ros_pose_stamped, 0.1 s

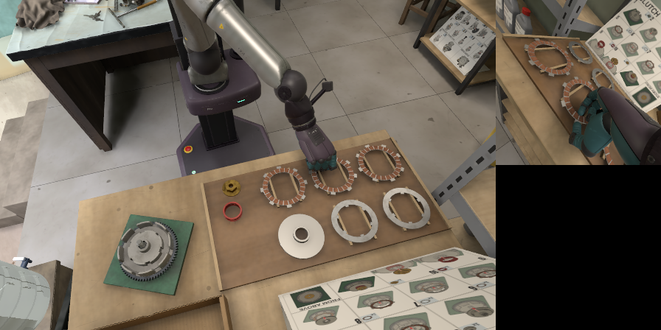R 546 202 11, 0 1 -100, 94 34 0, 5, tips 18 32 106, 18 61 108, 6 43 70, -10 40 62, -21 40 56. Camera 911 -68 689, -53 11 -84, 29 95 -6
pose: {position: {x: 0.5458, y: 0.2016, z: 0.0112}, orientation: {x: -0.577, y: -0.817, z: -0.003, w: 0.001}}
gripper: {position: 0.0055}
thumb: {thumb_x: 0.0177, thumb_y: 0.0315, thumb_z: 0.1061}
index: {index_x: 0.0183, index_y: 0.0606, index_z: 0.1076}
middle: {middle_x: 0.0064, middle_y: 0.0434, middle_z: 0.0697}
ring: {ring_x: -0.0096, ring_y: 0.0404, ring_z: 0.0618}
little: {little_x: -0.0208, little_y: 0.0399, little_z: 0.0561}

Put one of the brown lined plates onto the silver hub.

pose: {position: {x: 0.5458, y: 0.2016, z: 0.0104}, orientation: {x: -0.577, y: -0.817, z: -0.003, w: 0.001}}
gripper: {position: 0.0014}
thumb: {thumb_x: 0.0176, thumb_y: 0.0338, thumb_z: 0.1050}
index: {index_x: 0.0186, index_y: 0.0575, index_z: 0.1063}
middle: {middle_x: 0.0063, middle_y: 0.0434, middle_z: 0.0672}
ring: {ring_x: -0.0096, ring_y: 0.0404, ring_z: 0.0594}
little: {little_x: -0.0207, little_y: 0.0399, little_z: 0.0553}
